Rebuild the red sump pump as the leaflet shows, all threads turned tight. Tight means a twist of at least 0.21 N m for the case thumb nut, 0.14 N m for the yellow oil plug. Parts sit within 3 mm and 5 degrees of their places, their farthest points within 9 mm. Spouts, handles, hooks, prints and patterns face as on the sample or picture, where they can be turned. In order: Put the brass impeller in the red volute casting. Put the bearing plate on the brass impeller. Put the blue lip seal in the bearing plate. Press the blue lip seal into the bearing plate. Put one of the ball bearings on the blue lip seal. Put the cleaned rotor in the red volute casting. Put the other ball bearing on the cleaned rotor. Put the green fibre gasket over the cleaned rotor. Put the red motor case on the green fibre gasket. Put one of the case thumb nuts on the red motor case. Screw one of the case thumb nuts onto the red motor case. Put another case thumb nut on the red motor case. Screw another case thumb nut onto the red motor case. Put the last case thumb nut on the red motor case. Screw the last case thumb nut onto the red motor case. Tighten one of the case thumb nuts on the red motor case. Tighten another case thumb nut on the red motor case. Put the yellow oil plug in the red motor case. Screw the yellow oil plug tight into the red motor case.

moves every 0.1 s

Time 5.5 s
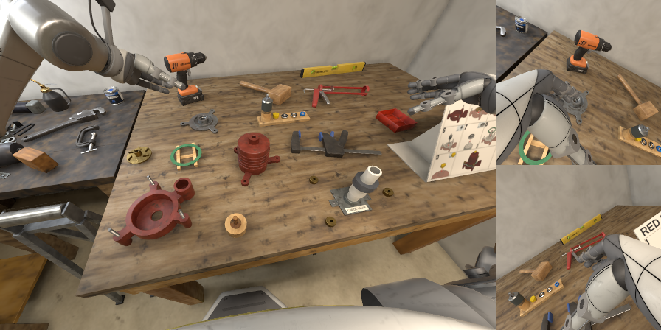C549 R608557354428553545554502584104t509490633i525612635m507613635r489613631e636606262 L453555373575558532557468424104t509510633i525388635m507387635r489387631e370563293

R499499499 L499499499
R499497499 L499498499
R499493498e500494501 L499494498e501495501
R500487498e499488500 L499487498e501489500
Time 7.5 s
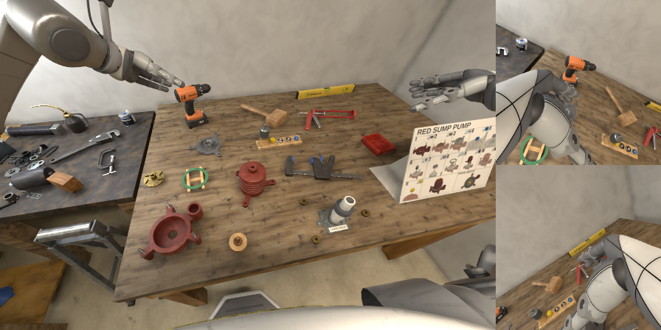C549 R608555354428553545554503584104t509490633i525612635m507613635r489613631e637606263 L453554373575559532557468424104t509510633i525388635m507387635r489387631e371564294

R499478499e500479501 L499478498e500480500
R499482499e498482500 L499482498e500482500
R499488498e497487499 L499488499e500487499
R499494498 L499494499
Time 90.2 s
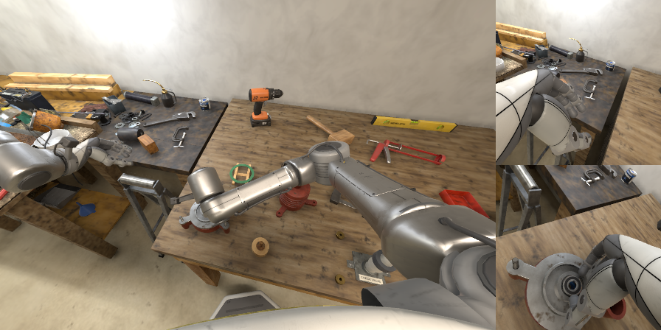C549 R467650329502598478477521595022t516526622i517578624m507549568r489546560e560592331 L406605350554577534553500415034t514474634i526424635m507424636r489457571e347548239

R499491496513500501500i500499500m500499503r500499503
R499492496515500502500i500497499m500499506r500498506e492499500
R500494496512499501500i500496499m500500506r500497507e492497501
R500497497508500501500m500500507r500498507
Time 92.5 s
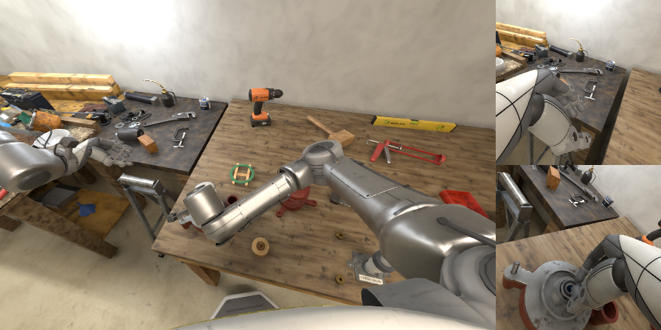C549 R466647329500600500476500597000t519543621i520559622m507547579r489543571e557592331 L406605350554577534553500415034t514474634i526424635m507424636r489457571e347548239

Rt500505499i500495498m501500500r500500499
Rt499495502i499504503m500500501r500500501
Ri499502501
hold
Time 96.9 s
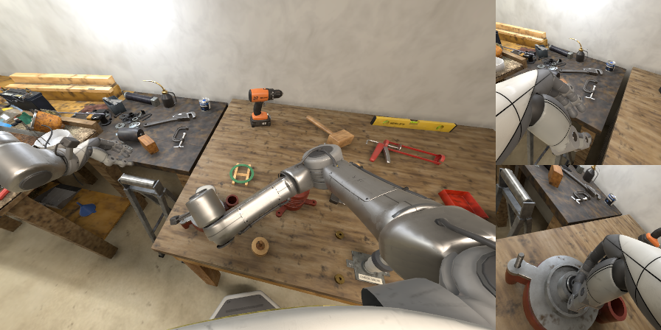C549 R466652329500600500476500597000t519544620i521556621m507548571r489545563e557595330 L406605351554577534553500415034t514474634i526424635m507424636r489457571e347548240

R501474499t500510497i501492496e497486507
R502475497t499494502i499506502m500499509r500498507
R502482498i499506503
R501492499t499494502i499506502r500499506
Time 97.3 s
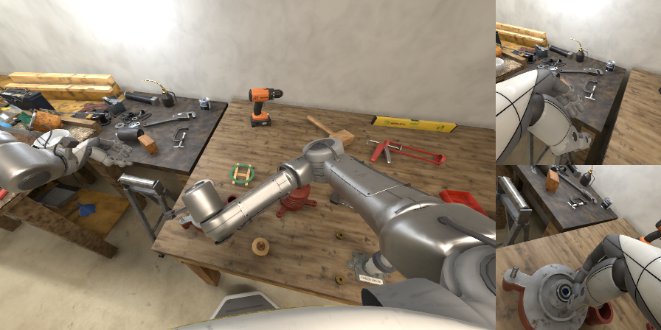C549 R466643328500600500476500597000t519543621i520558622m507547576r489544567e557591331 L406605350554577534553500415034t514474634i526424635m507424636r489457571e347547239

R501498500r500500503
hold
L501499499
R501499499
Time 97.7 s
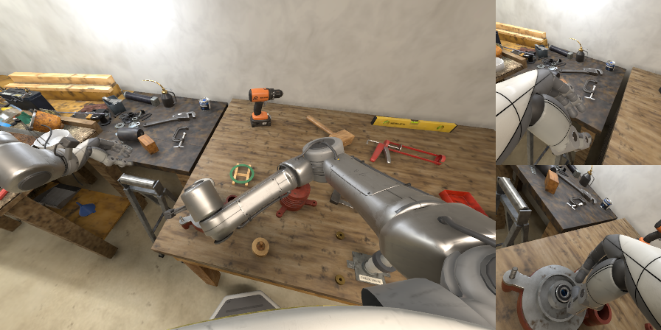C549 R466642328500600500476500597000t518539622i519563624m507547580r489543571e557590332 L406605350554577534553500415034t514474634i526424635m507424636r489457571e347547239

R501499499
hold
hold
hold
Rt499498502i499503503m499500502
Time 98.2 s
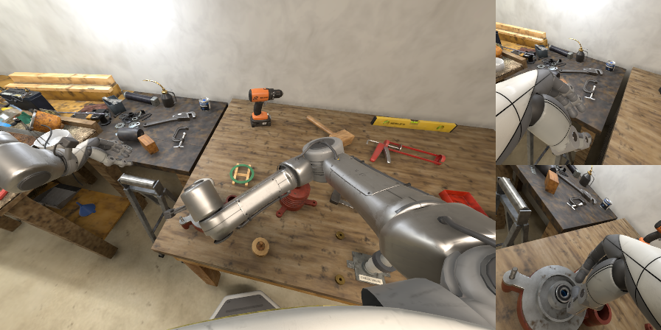C549 R466642329500600500476500597000t518539622i519563624m507547580r489543571e557590332 L406605350554577534553500415034t514474634i526424635m507424636r489457571e347547239

Rt497488508i498516510m499502516 L502499499
Rt494470513i502533513m498517539
Rt492459510i506542508m497549551
Rt494463503i507532501m498561538
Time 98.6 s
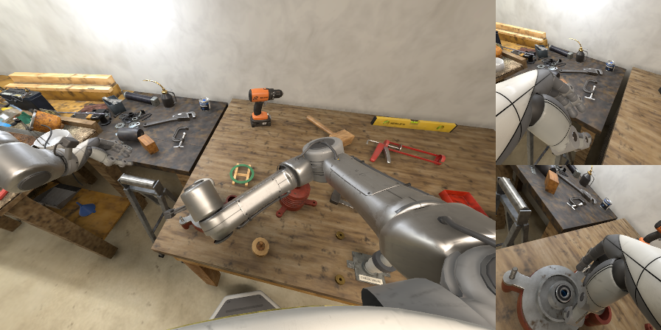C549 R466642329500600500476500597049t512513635i520595637m505562619r489543571e557590332 L406605350554577534553500415034t514474634i526424635m507424636r489457571e347548239

Ri506518498m502545516
Rt499490497m503525501
hold
Rt500501500i500499500m501499500
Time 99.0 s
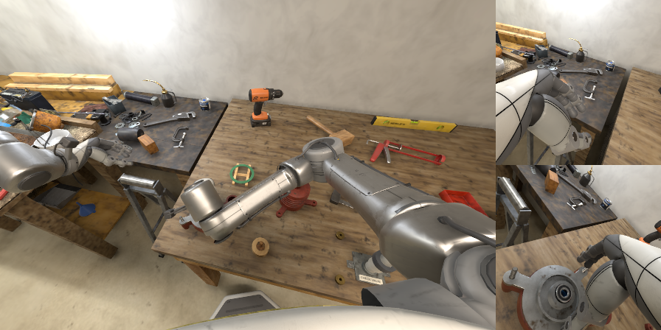C549 R466642329500600500476500597104t509491633i526612635m507612635r489543571e557590332 L406605350554577534553500415034t514474634i526424635m507424636r489457571e347548239

R507496503500501500500t501505500i500495500m500492500
R515493507500504500500t501509501i500491501m500489500
R525489513500507500500t502510500i500490500m500489500
R534484518500510500500t502510500i500490500m500489500e527491504
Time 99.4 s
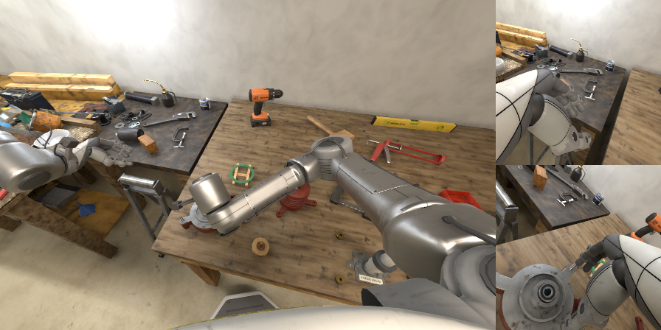C549 R474639333500600500484500599083t510501634i526601636m507599635r489543571e562589332 L406605350554577534553500415034t514474634i526424635m507424636r489457571e347548239

R540481521500512500500t502511500i500489500m500489500e532488504
R542481523500512500500t502511500i500489500m500495500e534488502
R542481523500512500500t501506500i500495500m500495500e534488500
R542482523500513499500t501505500i500495500m500496500e533487499
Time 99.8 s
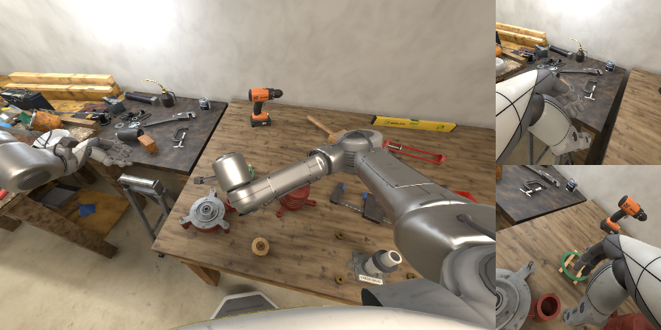C549 R491631343499600500502500600063t512511634i526591635m507590635r489543571e577584333 L406605350554577534553500415034t514474634i526424635m507424636r489457571e347547239

R543484524500513499500t500508500i500496500m500495500r500500499e533488497
R544487524500513499500t500500501i500499500m500499500r500501500e534489495
R545490524500513500500t500500501i500499500r500501500e534489493
R545493525500512500500t500498500m500501500r500500501e533489491
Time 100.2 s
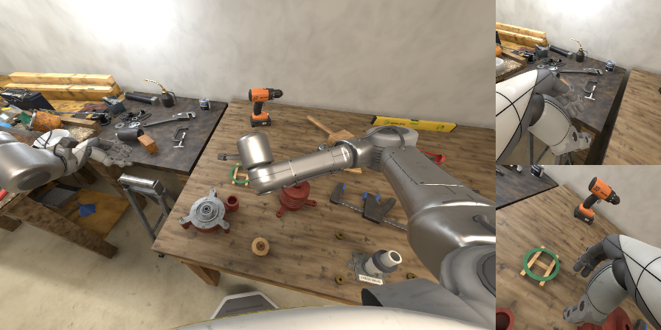C549 R508626353499600500520501598058t512514634i526588635m507588635r489544571e593579330 L406605350554577534553500415034t514474634i526424635m507424636r489457571e347547239

R545496525500512499500e532490490
R545498525501513499500r500499500e530492489
R546499525501513500500e528491488
R545499525501512500500e527490488
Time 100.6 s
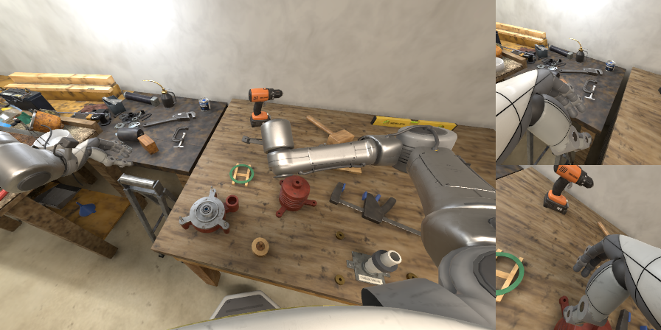C549 R528625364499600500538501593058t513514634i526588635m507588635r489543572e606575325 L406605350554577534553500415034t514474634i526424635m507424636r489457571e347547239

R546499525500512499500e523490489
R546499524500513500500e520492489
R545499524501513500500e519492489
R545500525501512500500e516492490
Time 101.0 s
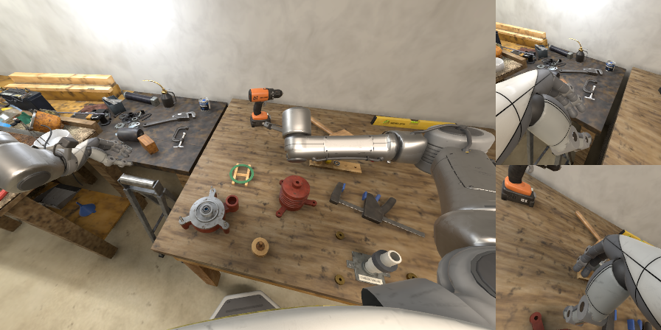C549 R550625376499600500557501582058t513514634i526588635m507588635r489543571e616571319 L406605350554577534553500415034t514474634i526424635m507424636r489457571e347547239

R545499525500512499500e513493492
R546499525500513499500e511494493
R546499525501513500500e509494494
R545499525501512500500e507495495
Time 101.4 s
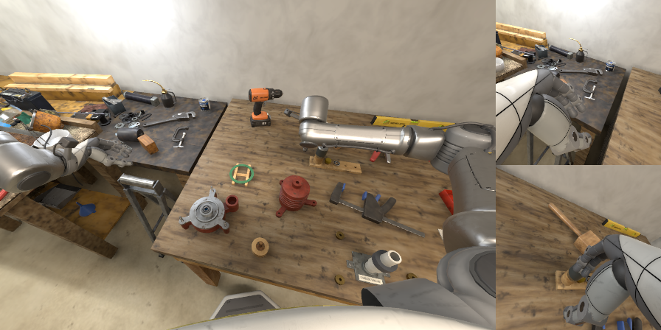C549 R570625388499600499571501570058t513514634i526588635m507588635r489543571e622567315 L406605350554577534553500415034t514474634i526424635m507424636r489457571e346547239

R544499524501512500500e504497497
R543499523501512500500e502497499
R539502521501511499500e499497502
R532505517501509499500e497501503
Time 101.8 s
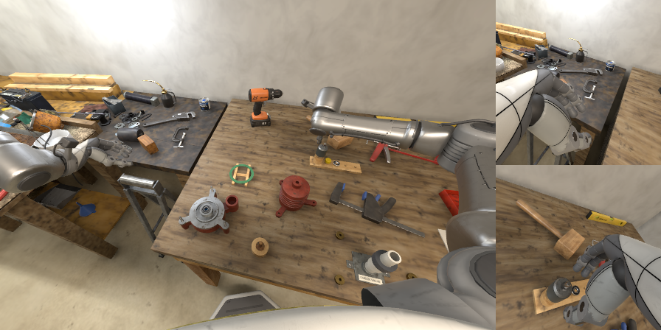C549 R588626398500600500582501557058t513514634i526588635m507588635r489543571e624565314 L406605350554577534553500415034t514474634i526424635m507424636r489457571e346547239

R520509511501506499500
R509512504
R502509500
hold
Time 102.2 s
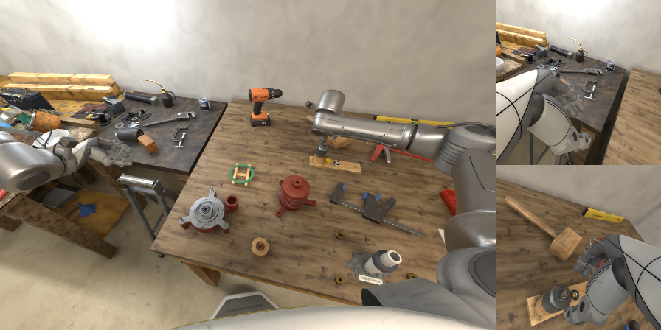C549 R592630400500600500584500553058t513514634i526588635m507588635r489543571e623567314 L406605350554577534553500415034t514474634i526424635m507424636r489457571e346547239

R500499498500500500500
hold
R500500499
R500507499
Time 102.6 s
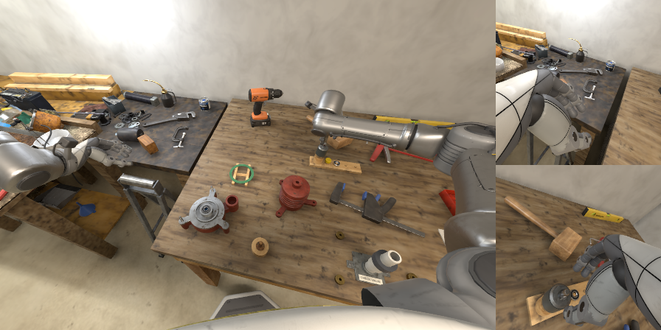C549 R592630400500600500585500553058t513514634i526588635m507588635r489543571e623567314 L406605350554577534553500415034t514474634i526424635m507424636r489457571e346547239

R500516499
R500524499
R500528499
R500524499
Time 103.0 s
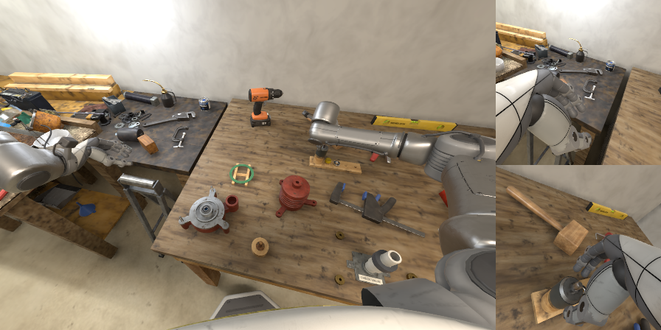C549 R591641400500600499585500553058t513514634i526588635m507588635r489543571e621573314 L406605350554577534553500415034t514474634i526424635m507424636r489457571e346547239

R501517499
R501509498
R500503498
hold
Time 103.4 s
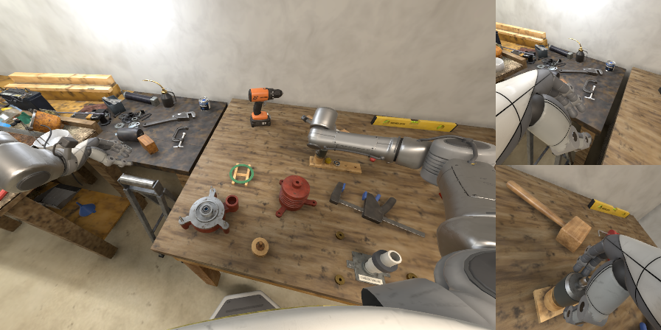C549 R591645400500600500585500553058t513514634i526588635m507588635r489543571e621576314 L406605350554577534553500415034t514474634i526424635m507424636r489457571e346547239

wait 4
R500499499
hold
hold
Rt500501500i500499500
Rt501504500i500496500m500496500
Rt501505500i500495500m500495500
Rt501505500i500495500m500495500
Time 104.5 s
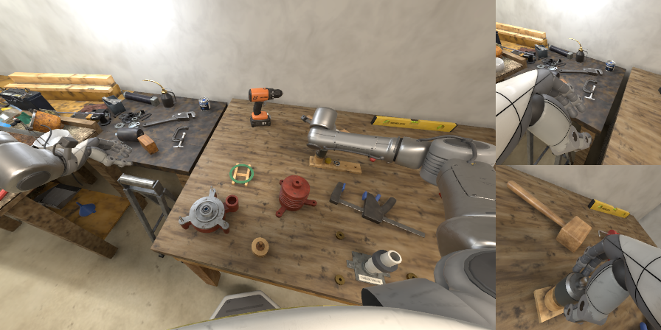C549 R591645400500600500585500553050t513518634i526584635m507584635r489543571e621576314 L406605350554577534553500415034t514474634i526424635m507424636r489457571e346547239

Rt501504500i500495500m500495500
Rt501504500i500495500m500495500
Ri500495500m500495500
Rt501503500i500499500m500495500
Rt500507499i500496499m500496499r500500499
R500499499t502522496i499489498m500491497r500500497
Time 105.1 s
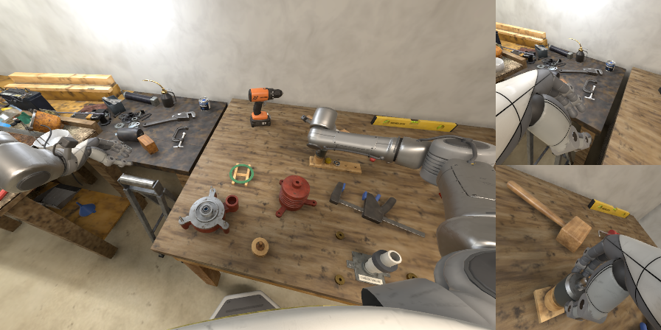C549 R591645400500600500585500553041t514521634i526579635m507579635r489543571e621576314 L406605350554577534553500415034t514474634i526424635m507424636r489457571e346547239

Rt503534490i498483496m499485495
R500495499t503536489i498482496m499484494r500500497
R501491499t504536488i498480495m499481494r500500497
R501483500t503536488r500500497e501490502
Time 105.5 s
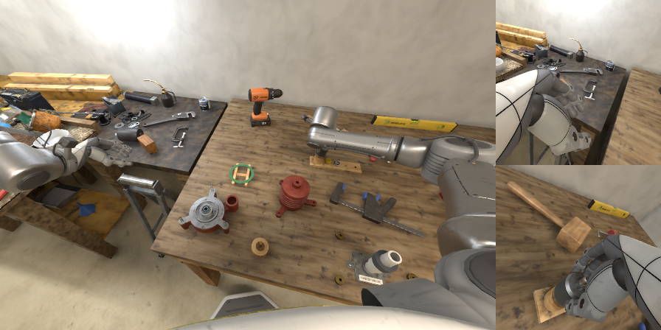C549 R591643400500600499584500554038t514523634i526578635m506578635r489543567e621575313 L406605350554577534553500415034t514474634i526424635m507424636r489457571e346547238

R500474499t503536488r500500497e502485503
R500467498t503536488r500501497
R500466498t503537487r500501497
R500470499t503537487r500501497
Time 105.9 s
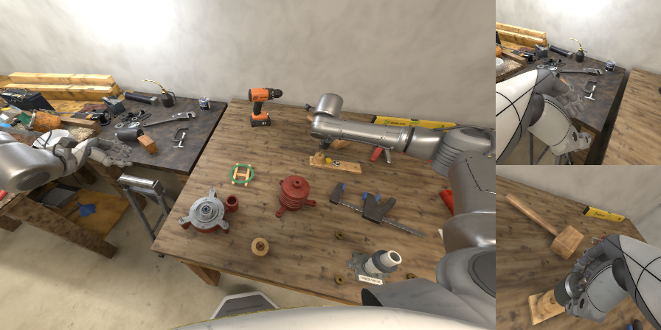C549 R591633400500600500584500553038t514523634i526578635m506577635r489544564e623569314 L406605350554577534553500415034t514474634i526424635m507424636r489457571e346547239

R500479499t503537487
R500487499t503537487m500482493r500501498
Rt503536487
Rt503536487r500502499
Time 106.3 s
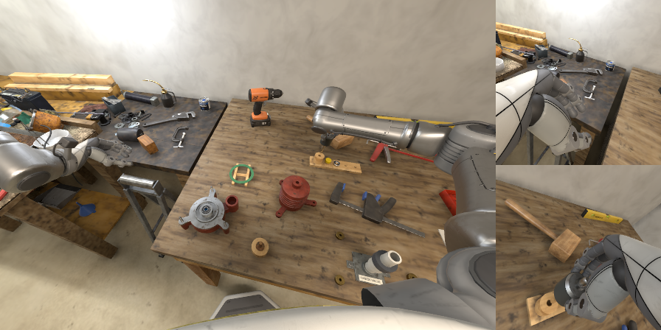C549 R591627400500600500585500553038t514523634i527578635m506578635r489545561e623567314 L406605350554577534553500415034t514474634i526424635m507424636r489457571e346547239

Rt503536487
Rt503536487
Rt503536487
R498496497501499500500t503536487
R491492493501497500500t503536488
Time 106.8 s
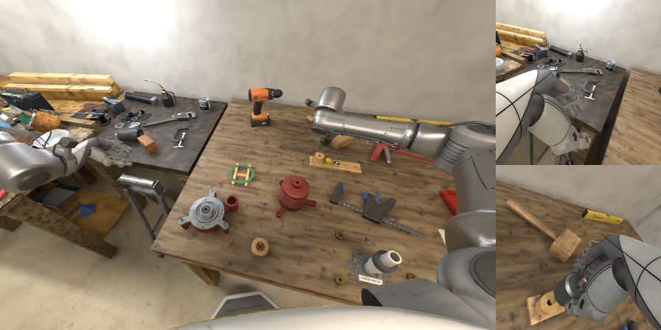C549 R590627399500600500584500554038t514523634i527578635m506578635r489546561e623567314 L406605350554577534553500415034t514474634i526424635m507424636r489457571e346547238

R482486488500493500500t503536488
R472480482500489500500t503536487e501492501
R465476478500487500500t503536487e500491502
R461475476499486500500t503537487e499490503
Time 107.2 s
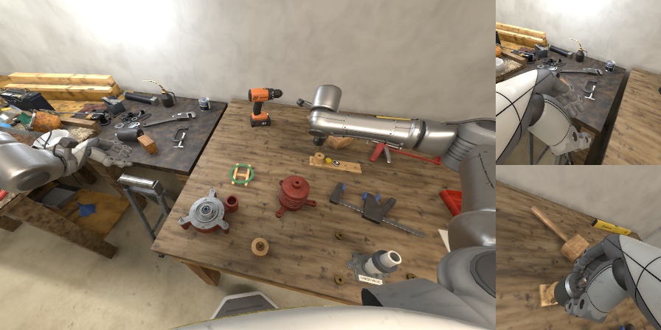C549 R579621393500600501575499566038t514523634i527578635m506578635r489546561e625564313 L406605350554577534553500415034t514474634i526424635m507424636r489457571e346547239

R460475475499485501500t503537487e497490505
R459475475500484501500t503536487e495492506
R459476475500484500500t503536487e492494508
R458478475499484500500t503536487e491495509
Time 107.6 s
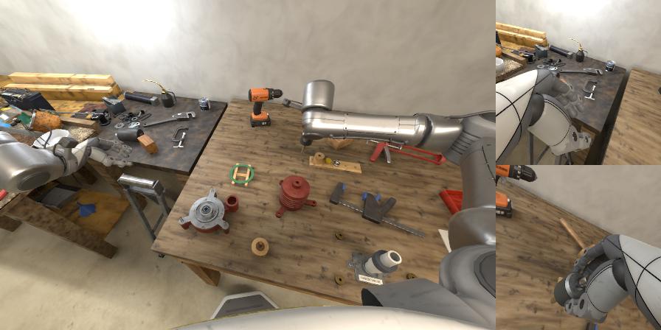C549 R559610382500600501555499583038t514523634i527578635m506578635r489546561e624560315 L406605350554577534553500415034t514474634i526424635m507424636r489457571e346547239

R457482474499484500500t503536487e488497511
R456487473499485500500t503536488e485499513
R455492473499485501500t503536488i497480495e482502514
R455495473499484501500t503536488e480505514
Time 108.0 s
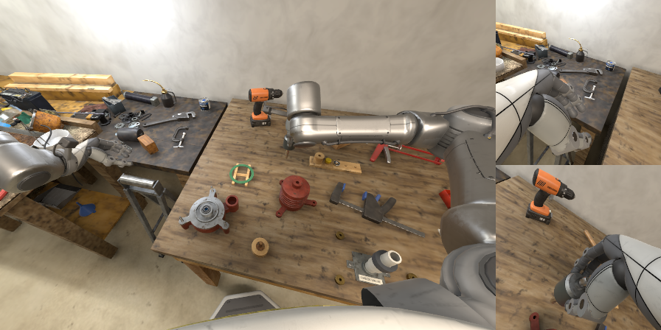C549 R540606371500600500535500594038t514523634i527578636m506578635r489546561e618560320 L406605350554577534553500415034t514474634i526424635m507424636r489457571e346547239

R455497472500484500500t503536487e478506515
R456498472500485500500t503537487m500482493e474506516
R456497473500485501500t503536487e474506515
R455497473499484501500t503536487e471506515
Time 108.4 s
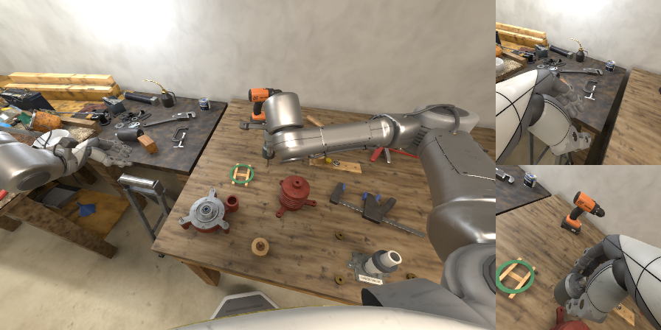C549 R520606360500600501512499599038t514523634i527578636m507578635r489546561e607563327 L406605350554577534553500415034t514474634i526424635m507424636r489457571e347547239

R456499472499484500500t503536487e468506515
R456501473500485500500t503536487e469508514
R457505473500485501500t503536487e468508512
R458509473500484501500t503537487e468511509
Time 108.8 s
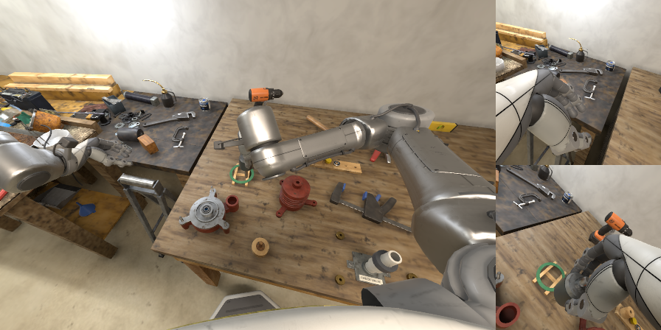C549 R500608348501600501488500599038t514523634i527578636m507578635r489546561e593566333 L406605350554577534553500415034t514474634i526424635m507424636r489457571e347547239

R459512474500484501500t503536488e468512507
R459515474499485501500t503536488e467513506
R460516475499485501500t503536487e467513504
R460516475500485501500t503537487e468513503
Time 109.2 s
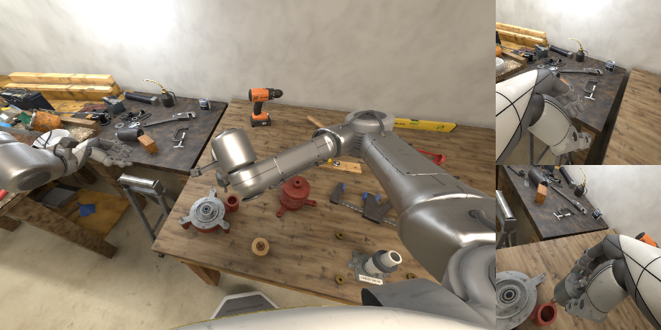C549 R481616338500600500465500594038t514523634i527578636m507578635r489546561e578572336 L406605350554577534553500415034t514474634i526424635m507424636r489457571e347547239

R463515476500486501500t503537487i496480494e469512501
R468514479500487501500t503536488e473509500
R474510483500489501500t503536488
R482506488500493501500t503537487
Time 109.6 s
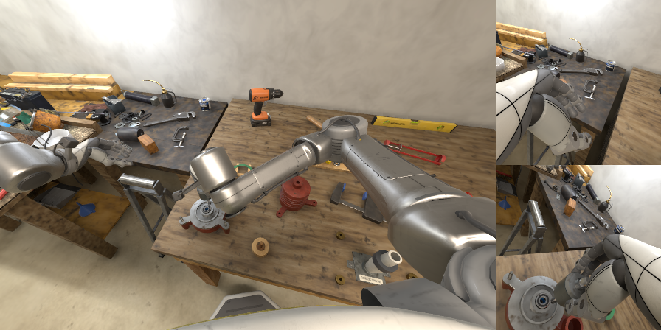C549 R467622330500600500449500586038t514523634i525578636m507578635r489546561e566576337 L406605350554577534553500415034t514474634i526424635m507424636r489457571e347547239

R490503492500496501500t503537487
R497500496t503537487
Rt503537487
Rt503536487
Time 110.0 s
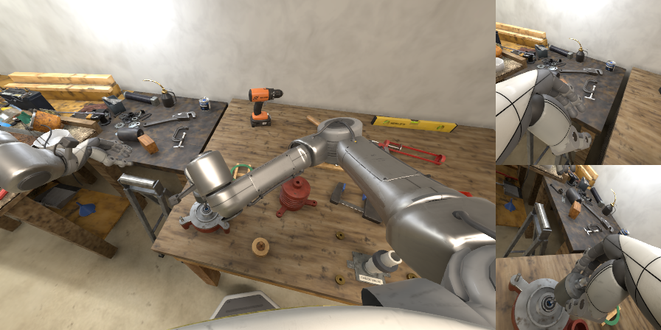C549 R465623329500600500447500585038t514523634i525578636m507578635r489546561e563578337 L406605350554577534553500415034t514474634i526424635m507424636r489457571e347547239

Rt503536487
Rt503537487
Rt503537487
R501499499t503537487
R501503499t503537487
R501505498t503537487
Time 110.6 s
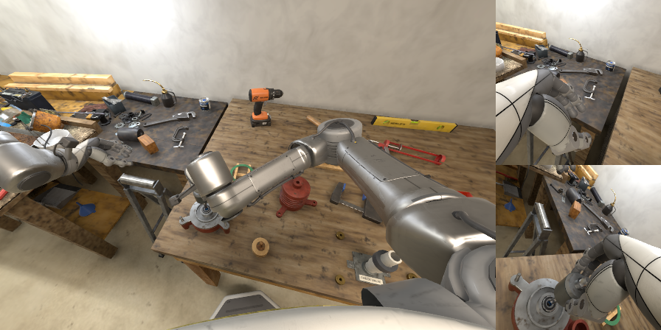C549 R465624329500600500447500585038t514523634i525578636m507578635r489546561e564579336 L406605350554577534553500415034t514474634i526424635m507424636r489457571e347547239

R502505498t503537487
R502505498t503536487
R501504498t503536487
R501501499t503537487
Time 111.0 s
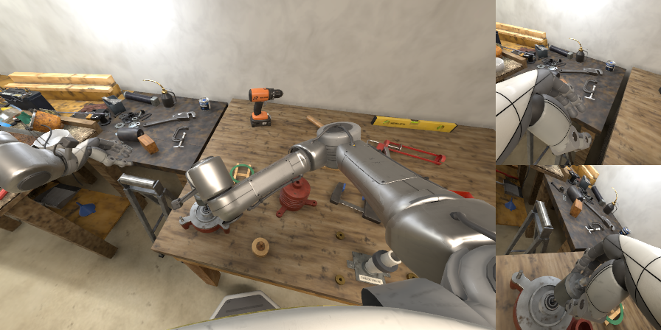C549 R465628329500600500447500585038t514523634i525578636m507577635r489546561e564581336 L406605350554577534553500415034t514474634i526424635m507424636r489457571e347547239

Rt503537488
Rt503537488
Rt503537488
Rt503538487
R501504499t506551477i497473491m499475489
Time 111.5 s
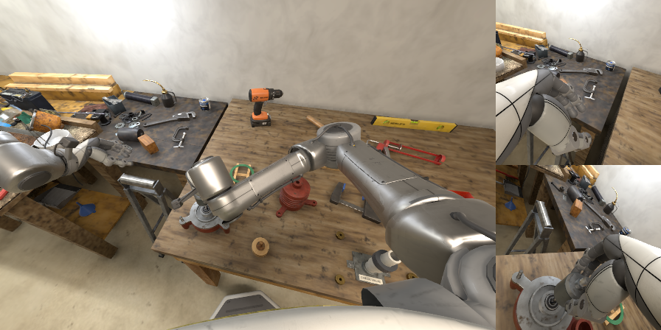C549 R465628329500600500447500585038t514523634i525577636m507577635r489546561e564581336 L406605350554577534553500415034t514474634i526424635m507424636r489457571e347548239

R501509499t506553475i497472490
R502514499t506553475m499474489
R502518499t506552475i497472490e501508497
R502521500t507552475e501509496
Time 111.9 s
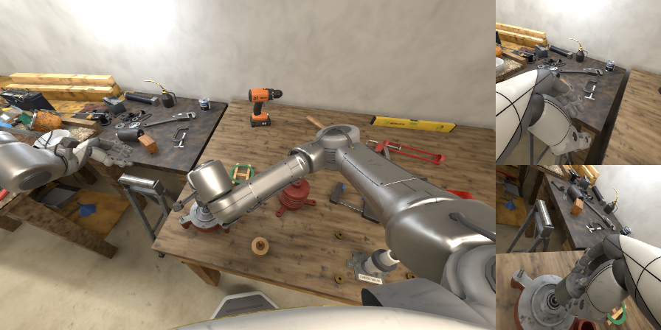C549 R464631329499600500447499585037t514523634i526577635m506577635r489546561e563582336 L406605350554577534553500415034t514474634i526424635m507424636r489457571e347548240

R502521500t507552475e502511496
R502520499t507552475e502511496
R502519499t507552476
R502517499t507552475
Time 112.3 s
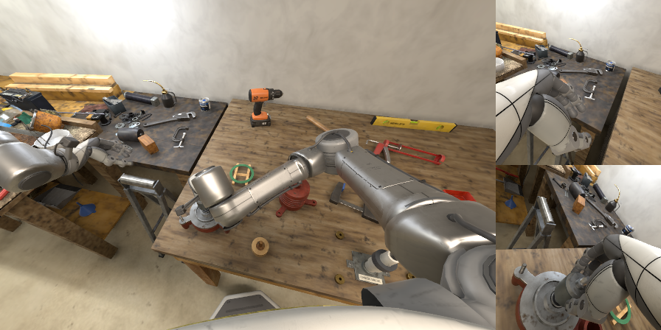C549 R464636329500600500447500585037t514523634i526577635m506577635r489546561e564585335 L406605350554577534553500415034t514474634i526424635m507424636r489457571e347548240

R502517499t507552475
R502518499t507552475
R502517500t507552475
R502514500t507552475
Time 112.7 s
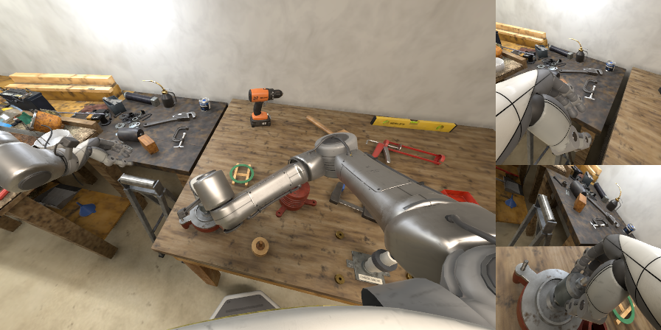C549 R464640330499600500447499585037t514523634i526577635m506577635r489546561e564587334 L406605350554577534553500415034t514474634i526424635m507424636r489457571e347548240

Rt507553475
Rt507553475
Rt507553475
Rt507553475
R502510499t507553475
R502511498t507553475
Rt507553475
R503511499t507553475
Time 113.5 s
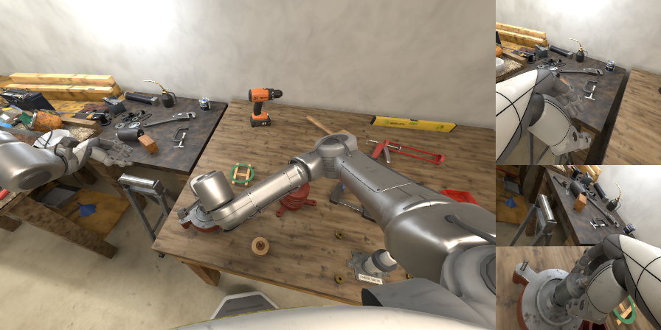C549 R464640330499600501447499585037t514523634i526577635m506577635r489546561e564588334 L406605350554577534553500415034t514474634i526424635m507424636r489457571e347548240

Rt507553475
Rt507553475
R502513499t506548480i497475492m500477491
R502508499t502524494i498488497m500489496
